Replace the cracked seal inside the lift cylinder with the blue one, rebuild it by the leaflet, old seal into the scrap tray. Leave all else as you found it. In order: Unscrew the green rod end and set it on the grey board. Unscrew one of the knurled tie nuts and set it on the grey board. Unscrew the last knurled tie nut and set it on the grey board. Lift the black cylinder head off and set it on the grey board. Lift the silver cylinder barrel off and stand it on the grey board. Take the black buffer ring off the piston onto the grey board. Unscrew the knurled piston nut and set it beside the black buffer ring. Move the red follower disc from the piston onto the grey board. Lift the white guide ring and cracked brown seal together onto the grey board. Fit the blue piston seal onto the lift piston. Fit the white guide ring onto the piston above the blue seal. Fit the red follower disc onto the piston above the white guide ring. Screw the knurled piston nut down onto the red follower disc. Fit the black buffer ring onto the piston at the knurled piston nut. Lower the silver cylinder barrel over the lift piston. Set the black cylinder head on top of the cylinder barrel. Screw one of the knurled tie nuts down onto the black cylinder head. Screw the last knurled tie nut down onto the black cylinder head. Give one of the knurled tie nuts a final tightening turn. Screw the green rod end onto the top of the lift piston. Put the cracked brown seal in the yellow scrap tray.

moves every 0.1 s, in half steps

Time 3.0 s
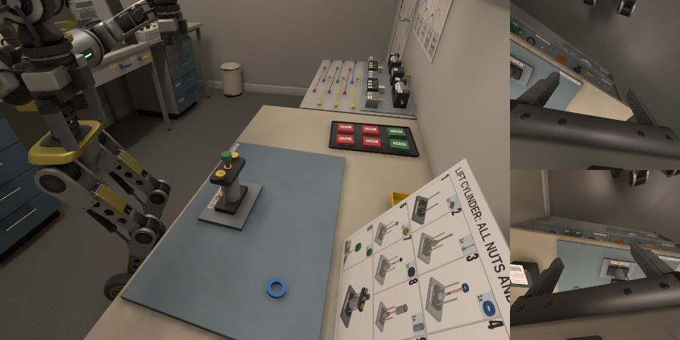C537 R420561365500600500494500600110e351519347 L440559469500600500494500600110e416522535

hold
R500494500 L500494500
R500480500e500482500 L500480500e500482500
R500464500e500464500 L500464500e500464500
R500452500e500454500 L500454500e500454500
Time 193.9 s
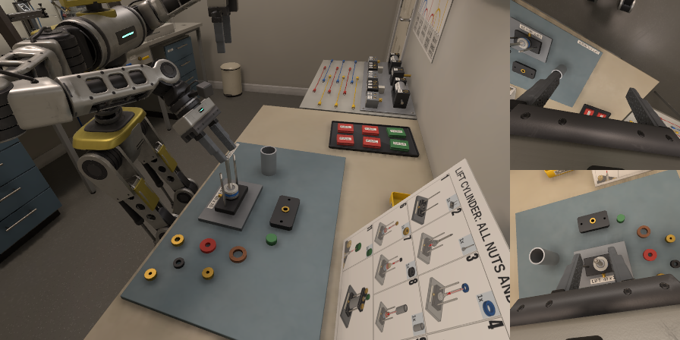C537 R484587383558579480467500406042e404537340 L479545457500600500506500600110e463507525

R487456461500494500500
R480480433500490500500
R475508418500486500500
R475532418500486500503
R477556428500486500500
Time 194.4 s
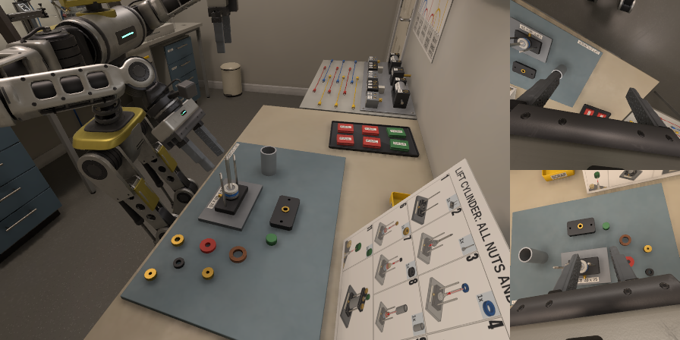C537 R478584366560579486476500403048e383536339 L479545457500600500506500600110e463507525

R482572442500486500500
R483582448500486500500e464506506 Le500500502
R485584452500488500503
R486584457500488498500
R485586461500488500500
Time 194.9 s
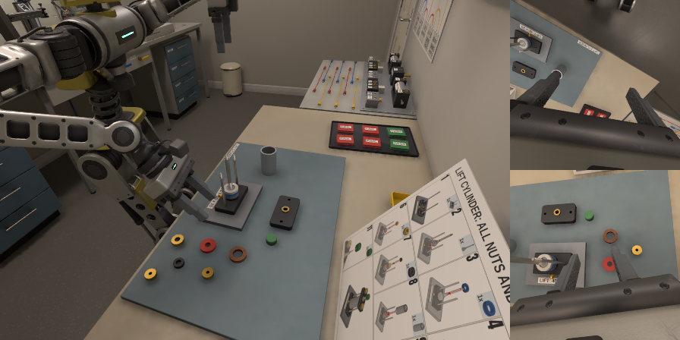C537 R474603354561579492487500401051e375536340 L479545457500600500506500600110e463507526

R489580471500490500500
R495570485
R499552494
R500534498
R500516500
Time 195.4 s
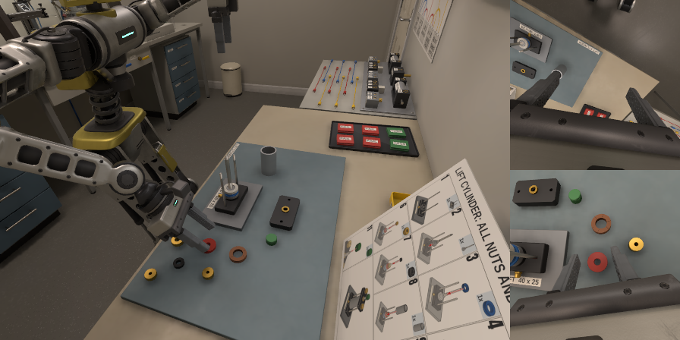C537 R473621348562579496493500400051e380537339 L479545457500600500506500600110e463507525

hold
hold
R500508502
R500518502
R500522502
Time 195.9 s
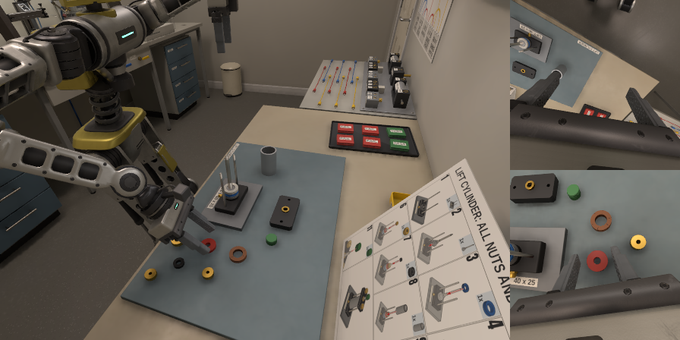C537 R472624348562579496493500400051e382538339 L479545457500600500506500600110e463507525

R498520500
R500512500
R500504500
hold
hold
hold
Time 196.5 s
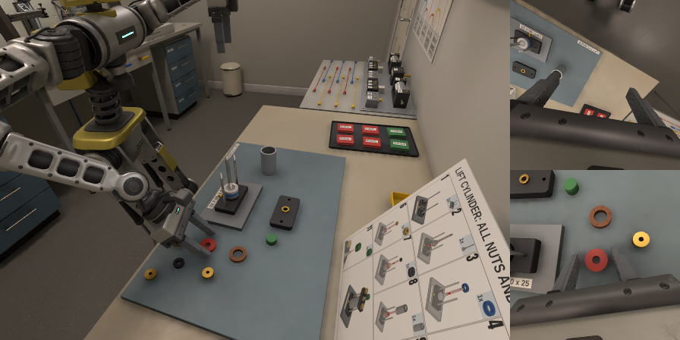C537 R472627348561579496493500400051e384538339 L479545457500600500506500600110e463507525

hold
R500502498500500500493
hold
hold
hold
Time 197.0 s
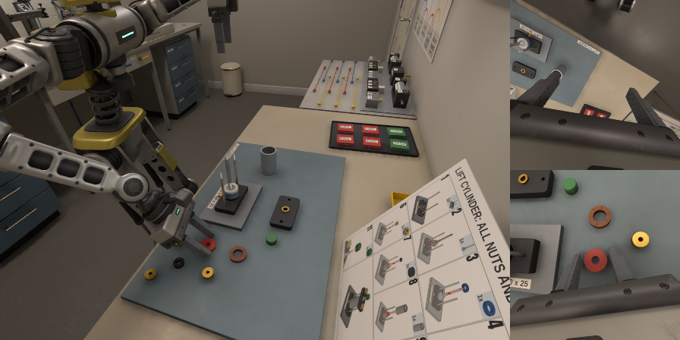C537 R472627348561579496493500400044e384538339 L479545457500600500506500600110e463507525

R500500502500500500460
R500500502500500500460
R500500500500500500490
R500500500500500500490
R500492498500500500490
R500482500
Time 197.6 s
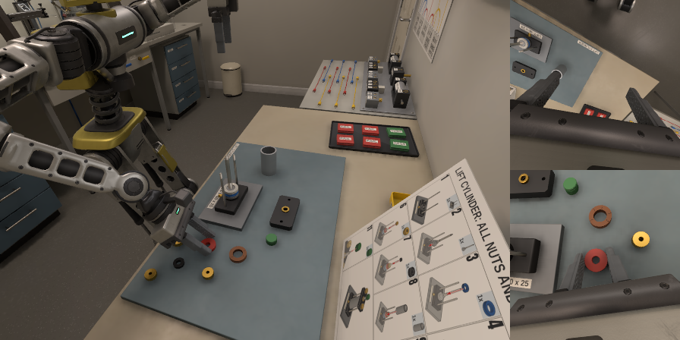C537 R472627348561579496493500400036e383538339 L479545457500600500506500600110e463507525

R500470502
R502462502
R503456507
R504448511500504500500
R507436518500508500500
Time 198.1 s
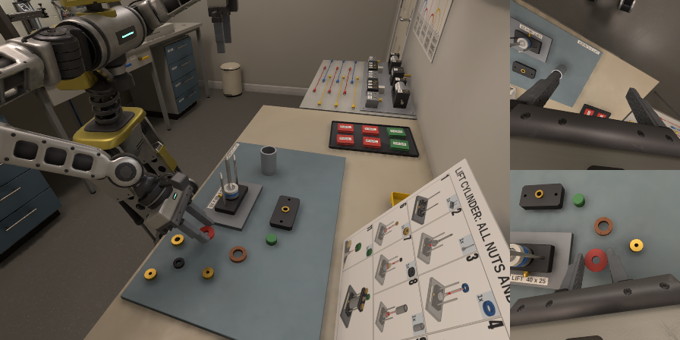C537 R473617349561579496492500400036e378537339 L479545457500600500506500600110e463507525

R511422529500510500500
R512414535500510500500
R511412537500510500500
R511412537500512500500
R513412539500512500500
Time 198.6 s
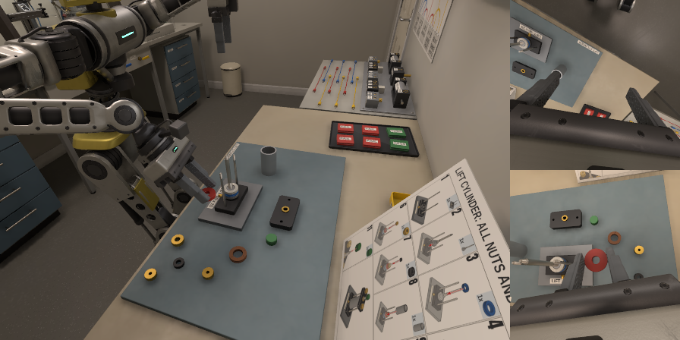C537 R475596357561579490483500401036e376536340 L479545457500600500506500600110e463507525

R516420546500512500500
R520430557500512500500
R525448572500512500500
R527470582500512500500
R524500576500510500500e596490508 Le500500502
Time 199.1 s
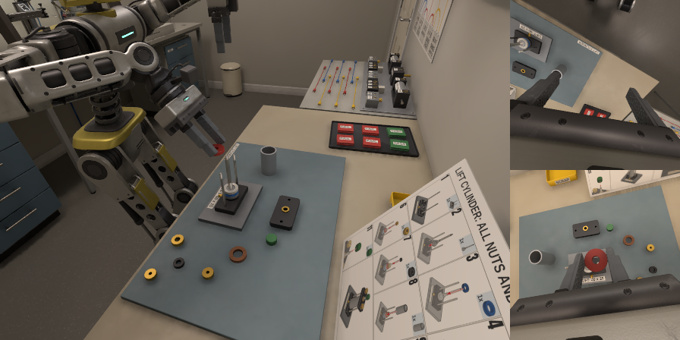C537 R481577375559579482471500404036e393536339 L479545457500600500506500600110e463507525

R518530556500508500500
R511540530
R504538513
R500524502
hold
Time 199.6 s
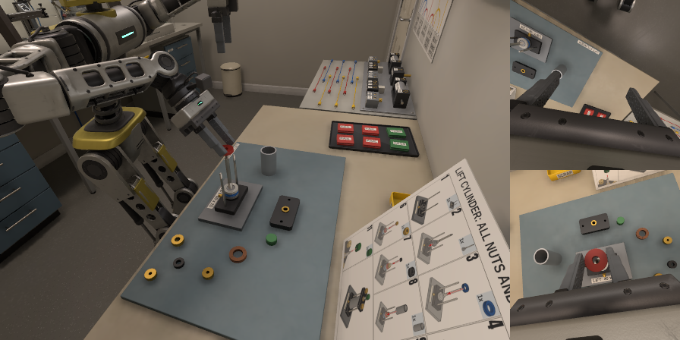C537 R484585383558579480467500405036e404535340 L479545457500600500506500600110e463507525

hold
hold
R502508502
R502516502
R502518502
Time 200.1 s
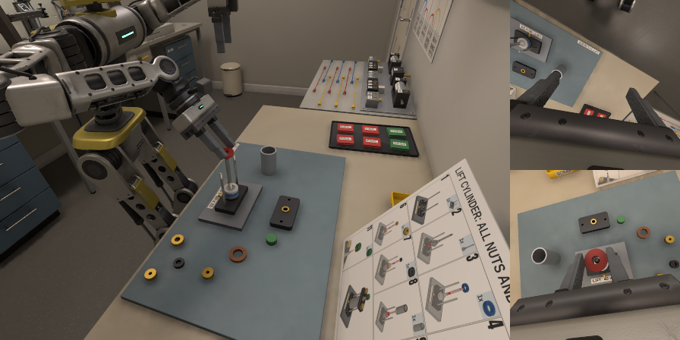C537 R484587383558579480468500405036e405536340 L479545457500600500506500600110e463507525

R502516500
R500514500
R498514500
hold
hold
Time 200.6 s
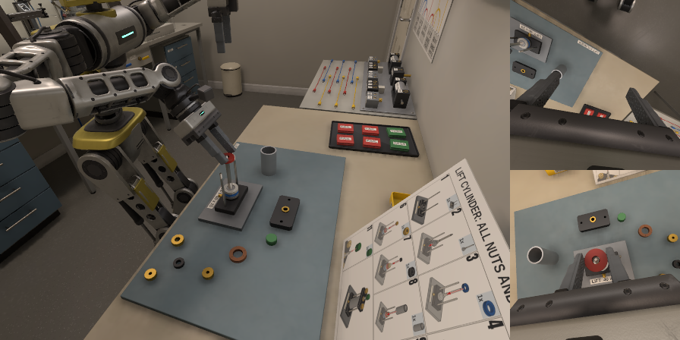C537 R484590383558579480468500405036e405537341 L479545457500600500506500600110e463507525

hold
R502512500
R502528500
R500544500
R498554500
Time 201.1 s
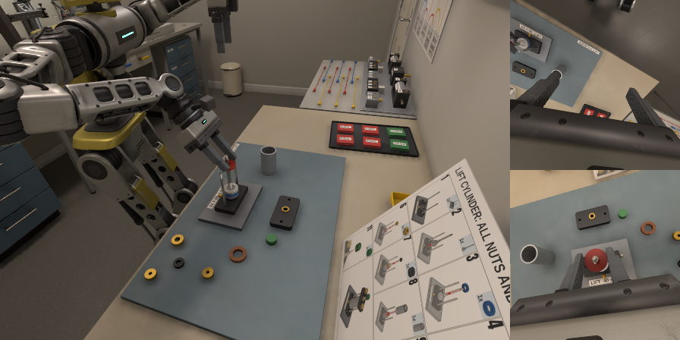C537 R484597383558579480468500405036e406538341 L479545457500600500506500600110e463507525

R498556500
R500548500
R500536500
R500522502
R500514500
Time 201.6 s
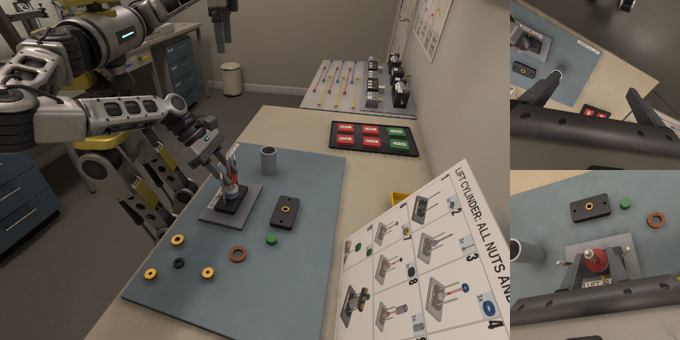C537 R484607384558579480468500405036e408541342 L479545457500600500506500600110e463507525

R500512500
R500508500
hold
hold
R500506500
R500512500
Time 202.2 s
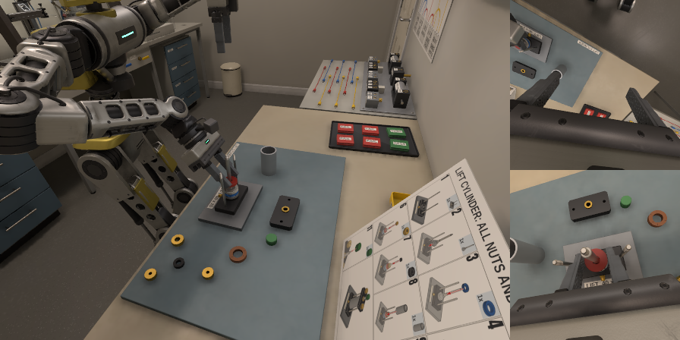C537 R484609383558579480467500405036e409542342 L479545457500600500506500600110e463507525

R500514500
R500512502
R500512502
R500510500
hold
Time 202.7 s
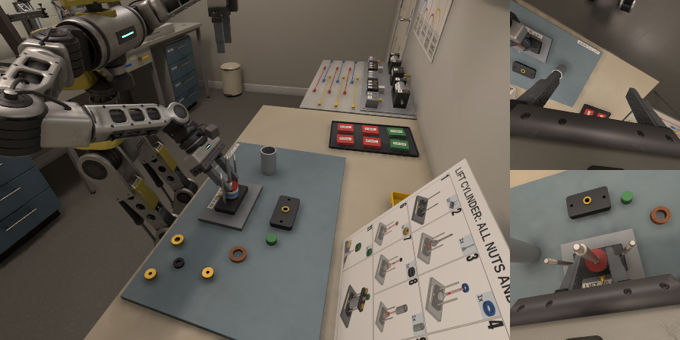C537 R484612383558579480468500405036e410543342 L479545457500600500506500600110e463507525

hold
R500500500
hold
R500500500500500500510
R500500500500500500506
hold
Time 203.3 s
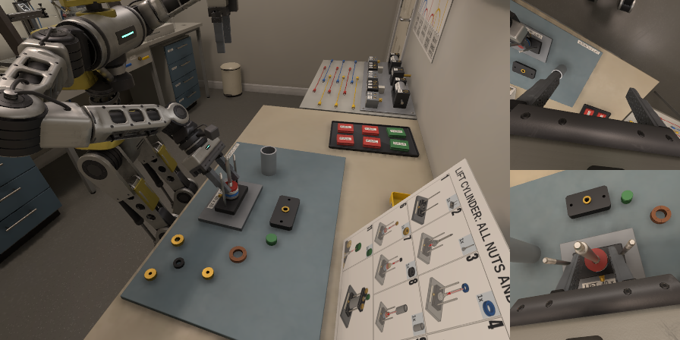C537 R484612383558579480468500405042e409543342 L479545457500600500506500600110e463507525

hold
hold
hold
R500486500
R500470500
R500450500e493478497
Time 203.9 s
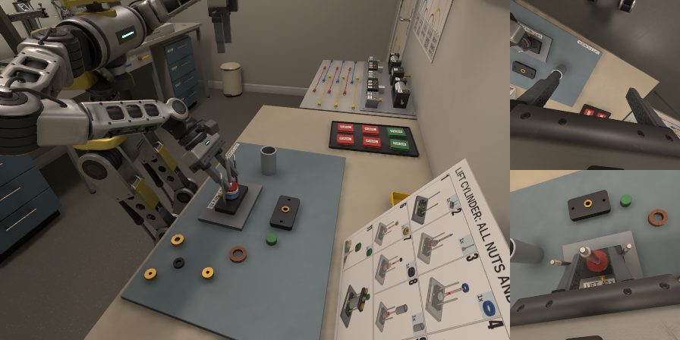C537 R484608383558579480468500405042e409542342 L479545457500600500506500600110e463507525

R500436500
R500428500
R500428500
R500430500
R498432498
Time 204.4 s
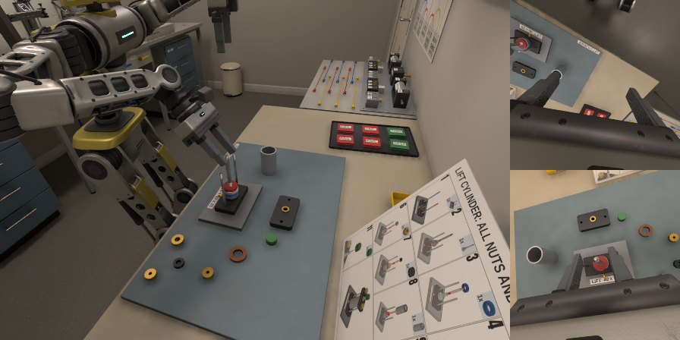C537 R484589383558579480468500405042e405537341 L479545457500600500506500600110e463507525

R492438490501490504500
R481448480502478509500
R467472467501458516500
R455496457502440523500
R450512452500432524500
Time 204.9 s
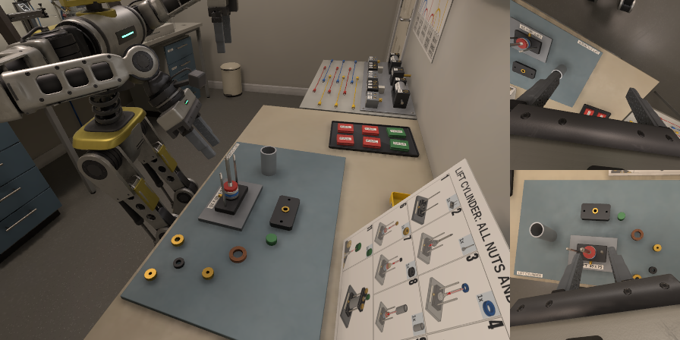C537 R476581376550586501502500400042e388536339 L479545457500600500506500600110e463507525

R450522452497428526500
R451536456493426527500
R451546458489426526500
R453556459485428524500
R459564460484428521500
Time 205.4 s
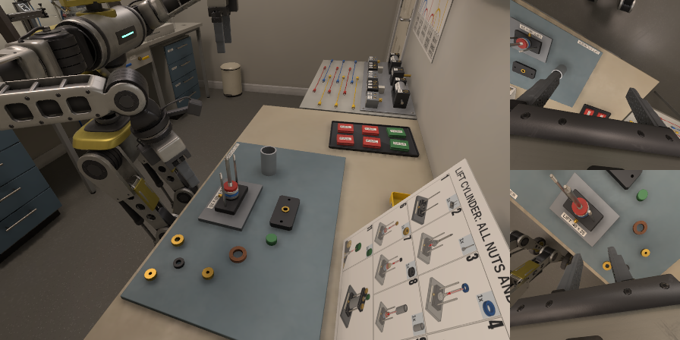C537 R463593364522596517563500423042e380536339 L479545457500600500506500600110e463507526

R463568460480428519500
R465570461479428516500
R465572461475426514500
R469572462476430510500
R477570469480448507500
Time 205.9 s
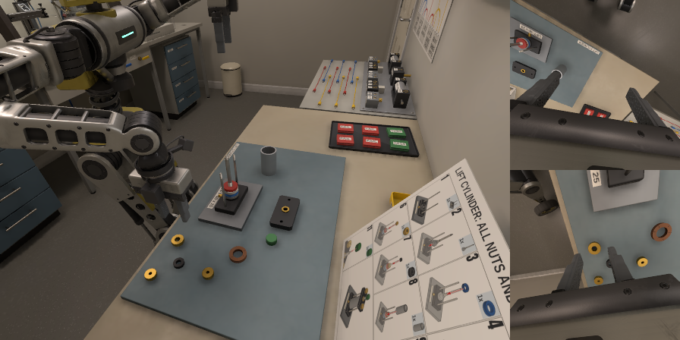C537 R454612354501600504597500477042e385536339 L479545457500600500506500600110e463507525

R485568481487468504500
R492554490494484501500
R496538497
R500518500
hold
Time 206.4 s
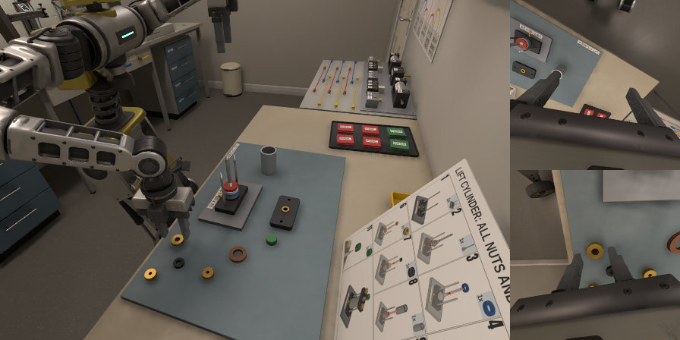C537 R452622352500600500599500487042e388538339 L479545457500600500506500600110e463507525

R500500500
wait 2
R500510500
R500520500
R500522500
R500520500
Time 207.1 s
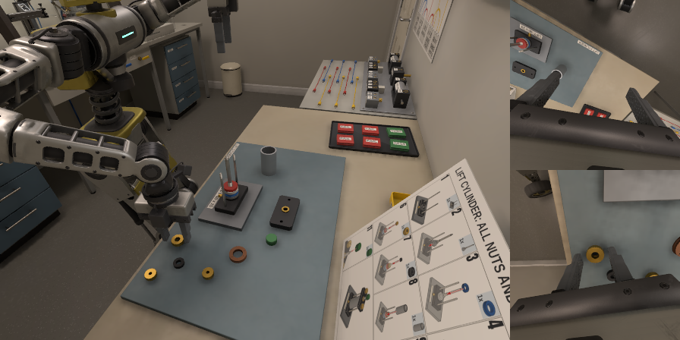C537 R452626352500600500599500487042e389538339 L479545457500600500506500600110e463507525

R500512500
hold
hold
R500500500500500500460
R500500500500500500460
R500500500500500500470
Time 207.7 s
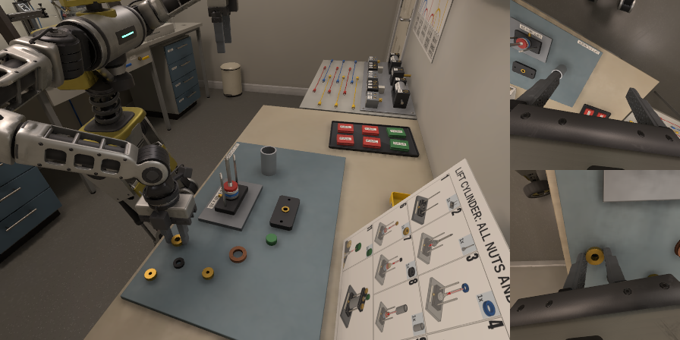C537 R452627352500600500599500487028e390539339 L479545457500600500506500600110e463507525

hold
R500498500
R500488500
R500476500
R502466502
R504458503
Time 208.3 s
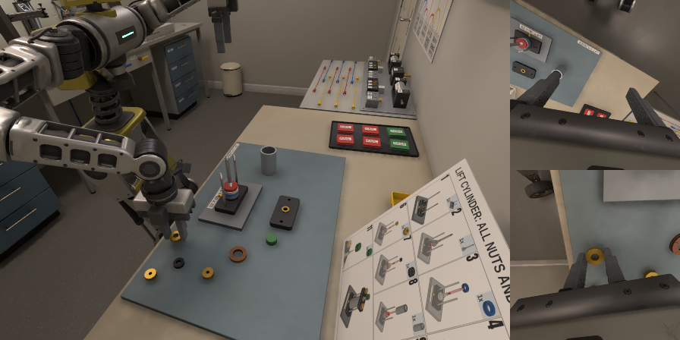C537 R452623352500600500599500487028e388538339 L479545457500600500506500600110e463507525

R509448508500484500500
R515440515500464500500
R522428524500444500500
R529416532500432500500
R532410535500426500500
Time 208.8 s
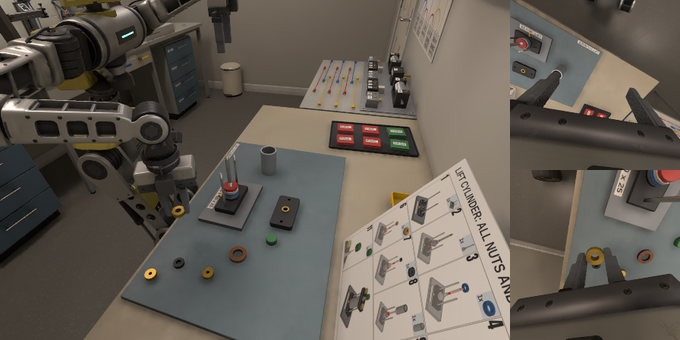C537 R456607356500600500598500518028e388537339 L479545457500600500506500600110e463507525

R532412535500424502500
R534414537500424502500
R537416540500422500500
R546428547500418500500
R554442557500416500500e579484515 Le500500500
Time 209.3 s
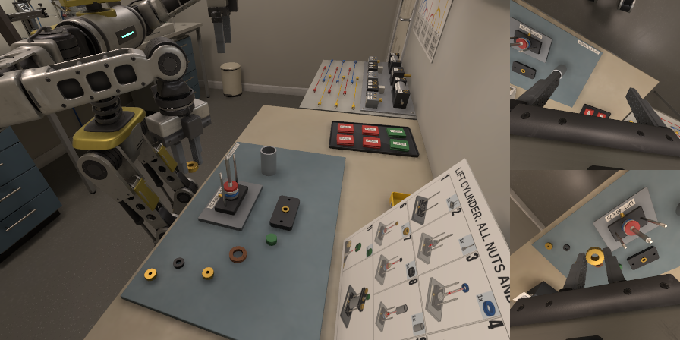C537 R467583367500600500556500583028e401536340 L479545457500600500506500600110e463507525

R561460566500416500500
R562480569500420500500
R552512559500438500500
R539538542500458500500
R520542522500478500500
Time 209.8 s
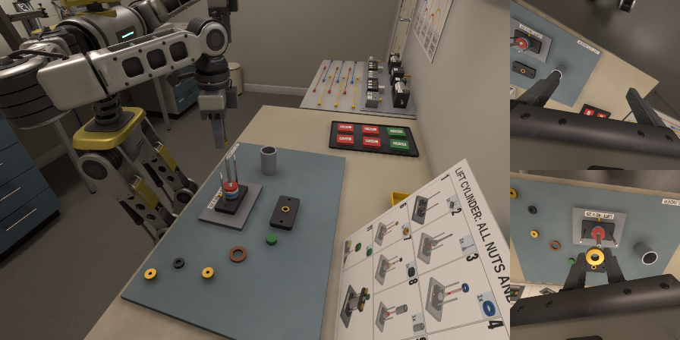C537 R481581383499600500497500600028e420534346 L479545457500600500506500600110e463507525

R505534505
R500518500
hold
R500500500
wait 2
R500506500500498498500
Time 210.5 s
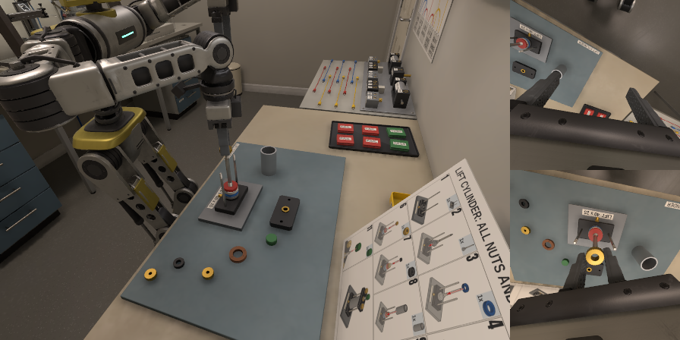C537 R482586384500600500494500600028e421536346 L479545457500600500506500600110e463507525

R500514500500496498500
R500518500
R500516500
R500514500
R500512500
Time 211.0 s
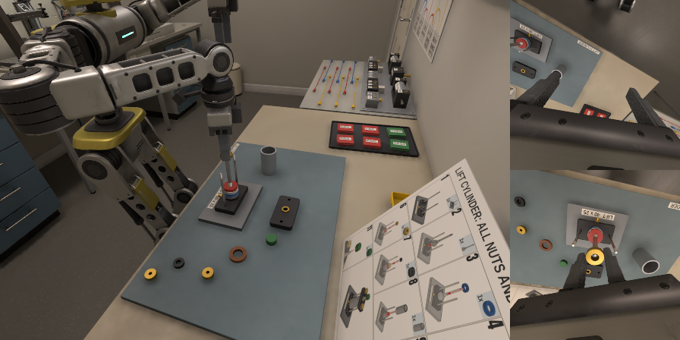C537 R482590384500600500492500600028e421537346 L479545457500600500506500600110e463507525

R500508500
hold
hold
hold
R500512500
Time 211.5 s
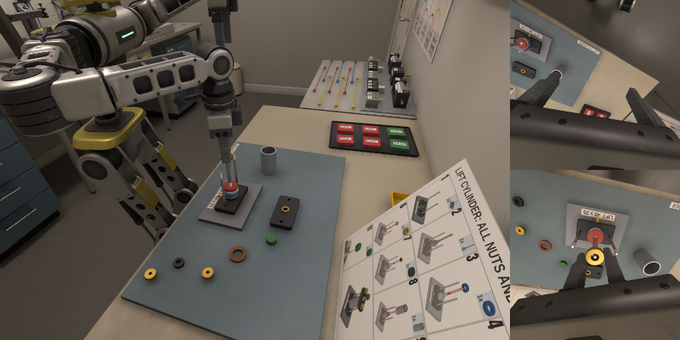C537 R482591384500600500492500600028e421537346 L479545457500600500506500600110e463507525

R500526500
R500542500
R500552500
R500554500
R500548502
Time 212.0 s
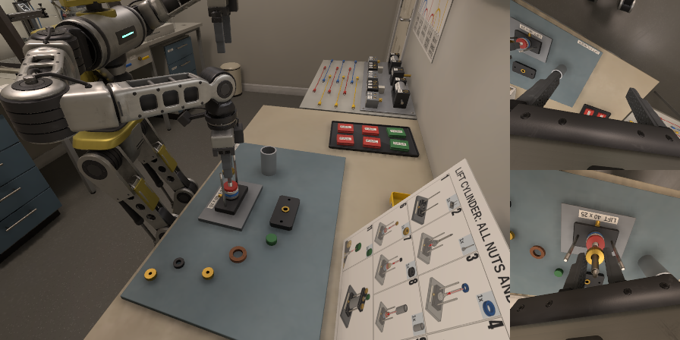C537 R482603384500600500492500600028e421541346 L479545457500600500506500600110e463507525

R500534500
R498522500
R500514500
R500512500
hold
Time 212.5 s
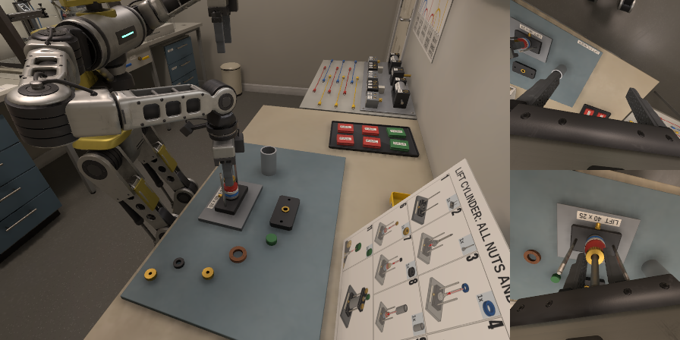C537 R482608384500600500492500600028e421543347 L479545457500600500506500600110e463507525

hold
hold
R500504500
R500508500500508500500e502496500
R500508500502546500500e502494500
R500502500502588500500
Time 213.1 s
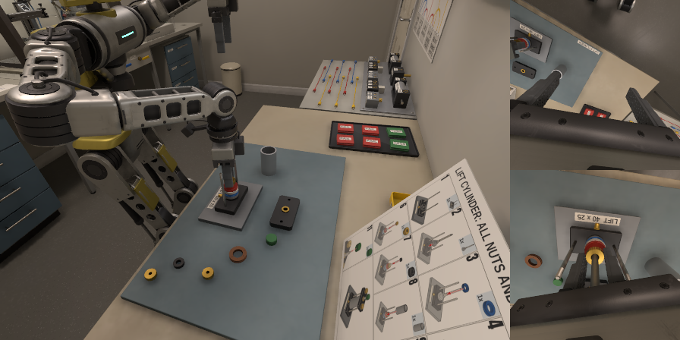C537 R482609384500600500506500600028e421542347 L479545457500600500506500600110e463507525

R500502500500608502500
R500502500500612500500
R500502500500614500500
R500502500500614500500
R500502500500614500500
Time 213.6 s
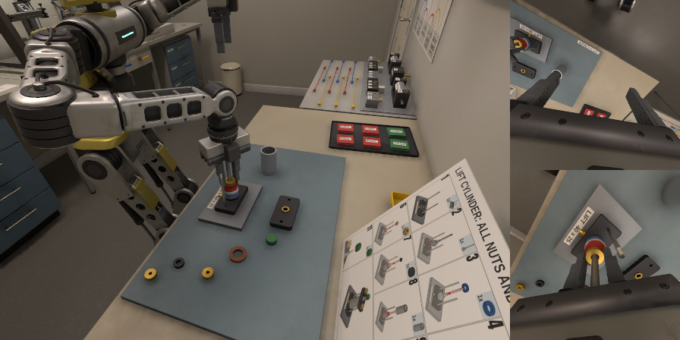C537 R482609384500600500588500547028e421543347 L479545457500600500506500600110e463507525

R500502500500614500500
R500502500500614500500e500500500
R500502500500614500500
R500502500500614500500
R498502500500612500500
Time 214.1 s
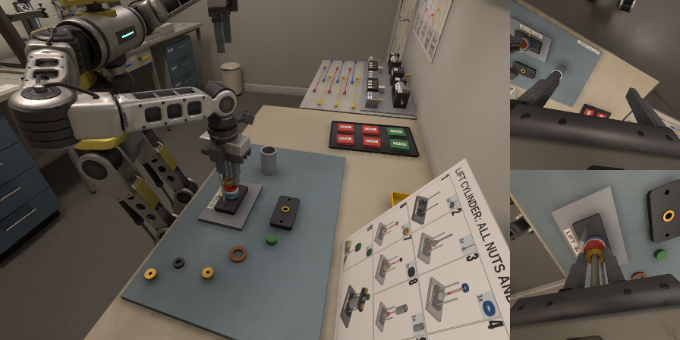C537 R482610384500600500584500446028e421544347 L479545457500600500506500600110e463507525

R498502500500612500500
R498502500500614500500e500498500
R500502500500614500500
R500502500502614500500
R500502500502614500500
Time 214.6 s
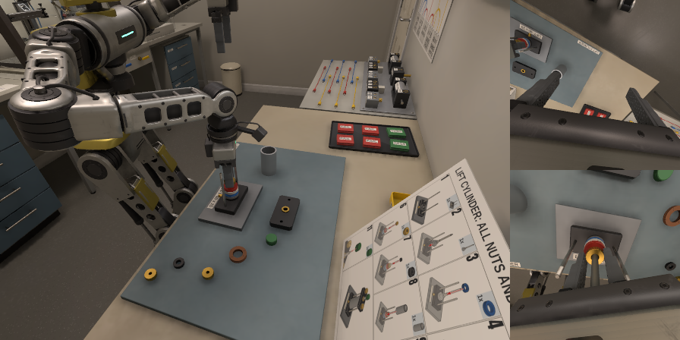C537 R482610384500600500496500400028e421545347 L479545457500600500506500600110e463507525

R500502500500614500500
R500502502500614500500
R500502500500614500500e502498500
R500502500500612500500
R500502500500612500500
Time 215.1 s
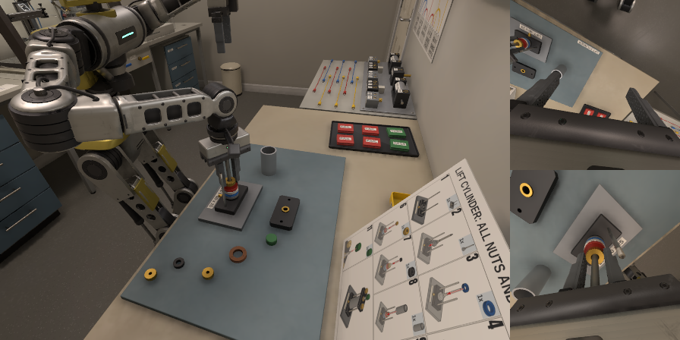C537 R482610384500600500411500453028e421545347 L479545457500600500506500600110e463507525

R500502500500614500500
R500502500500606500500
R500502500500568500500
hold
hold
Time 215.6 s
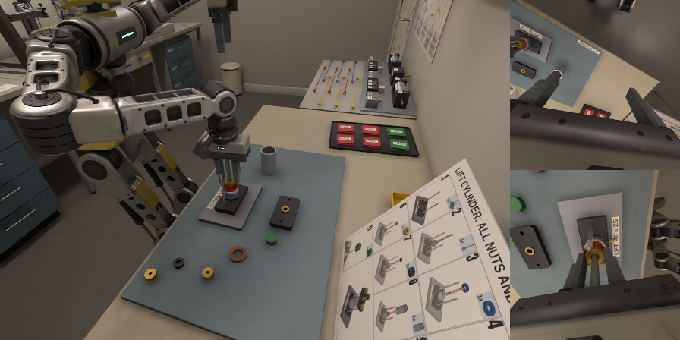C537 R482610384500600500403500523028e421546347 L479545457500600500506500600110e463507525

hold
R500502500500500500510
R500502500500500500508
hold
hold
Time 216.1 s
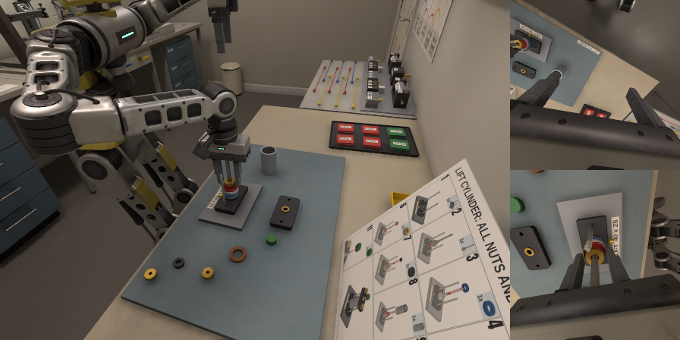C537 R482610384500600500403500524036e421546347 L479545457500600500506500600110e463507525

R500500500500474500500
R500500500500430500500
R500500500500398500500e504490501
R500498500500388500500
R502498500500388500500
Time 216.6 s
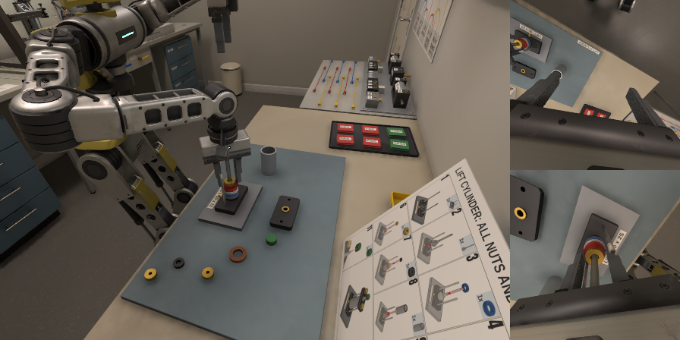C537 R482610384500600500408500460036e421545347 L479545457500600500506500600110e463507525

R500500500500388500500
R500500500500388500500
R500500500500388500500
R500500500500386500500
R500500500500386500500
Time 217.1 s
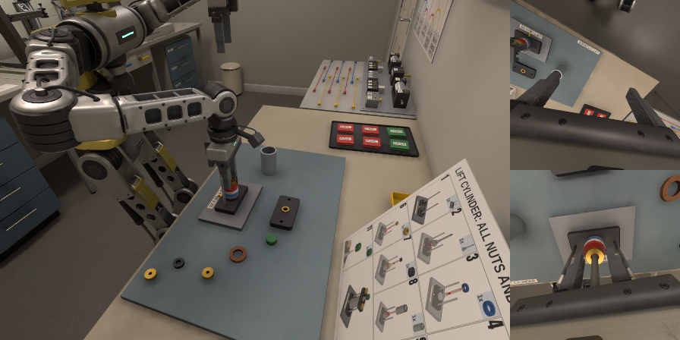C537 R482610384500600500488500401036e421545347 L479545457500600500506500600110e463507525

R500500500500388500500e498490498
R500500500500388500500
R500498500500388500500
R500500500502386500500
R500500500502386500500
